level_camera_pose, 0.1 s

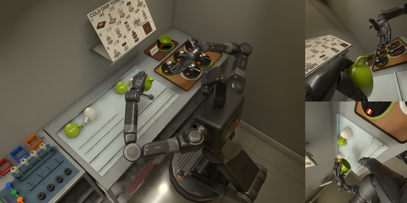R 146 998 1011, -75 -24 -61, -31 95 0, 96, tips 15 -24 117, 21 118 117, 4 118 118, -12 119 114, -28 116 94. L -51 1074 915, 12 81 57, -18 58 -79, 95, tips 14 12 123, 21 -100 126, 4 -95 126, -12 -96 121, -27 -96 106. Base. Camera 1284, 0 81 58, 100 0 0
R536750503425476439469595500096t500500500i500500500m500500500r500500500l500500500 L487768479512581557482558421095t500500500i500500500m500500500r500500500l500500500 B500500500

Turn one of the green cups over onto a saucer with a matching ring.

L498762482522573565491567427079t501473505i500516503m500508499
